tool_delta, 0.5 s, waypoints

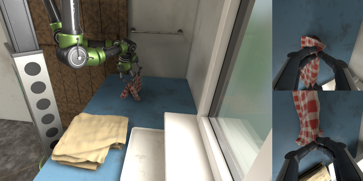R -28 463 942, 35 93 -11, 89 -36 -27, 0, tips 0 -11 143, 12 4 144, -12 3 145. L 17 462 1086, 35 93 -11, 89 -37 -27, 0, tips 0 6 145, 12 -9 146, -12 -9 146. Base. Camera 597, 1 48 88, 100 -2 0

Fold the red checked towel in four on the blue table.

R500508484491500500500t500511495i500492496m500491496 L501508484492500500500t500485492i500512495m500513495 B500500500
